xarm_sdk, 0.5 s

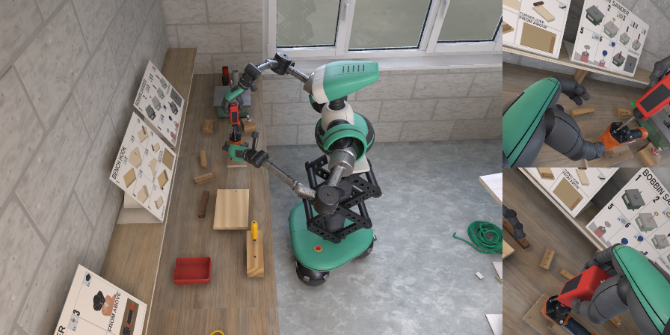R 542 -61 1147, -1 1 -100, 98 18 0, 36, tips 15 21 124, 21 71 125, 4 72 125, -12 70 121, -28 68 109. L 530 96 1074, -2 -91 -42, -100 3 -1, 70, tips 15 -5 124, 24 -89 125, 6 -90 125, -10 -40 66, -22 -39 60. Base. Camera 475 1514 2256, 0 -73 -69, -100 3 -3
right.set_servo_cartesian([541.6, -60.7, 1147.1, -179.8, -0.8, 100.4])
right.set_gripper_position(315)
right.move_thumb(15.3, 21.0, 124.2)
right.move_index(20.6, 71.5, 125.4)
right.move_middle(4.2, 71.6, 125.2)
right.move_ring(-12.4, 69.6, 121.3)
right.move_little(-28.0, 68.3, 109.1)
left.set_servo_cartesian([530.3, 96.4, 1073.5, -178.0, -65.1, -93.4])
left.set_gripper_position(621)
left.move_thumb(15.4, -4.5, 124.2)
left.move_index(24.0, -89.5, 125.1)
left.move_middle(6.4, -89.9, 124.9)
left.move_ring(-9.9, -40.4, 65.9)
left.move_little(-21.6, -39.4, 59.5)
base.move(0.0, 0.0, 0.0)

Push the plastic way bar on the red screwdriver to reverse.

right.set_servo_cartesian([543.0, -60.8, 1136.3, -179.0, -0.6, 100.5])
right.set_gripper_position(182)
right.move_thumb(19.3, 62.0, 108.2)
right.move_index(20.0, 48.3, 118.4)
right.move_middle(4.2, 59.6, 121.2)
right.move_ring(-11.6, 64.2, 120.1)
right.move_little(-27.9, 68.2, 109.1)
left.set_servo_cartesian([532.4, 96.3, 1072.7, -178.3, -65.3, -93.2])
left.set_gripper_position(619)
left.move_thumb(15.5, -5.4, 124.2)
left.move_index(24.0, -90.2, 125.1)
left.move_middle(6.4, -90.0, 125.0)
left.move_ring(-10.0, -40.4, 66.0)
left.move_little(-21.4, -39.4, 59.6)
base.move(0.0, -0.2, 0.0)
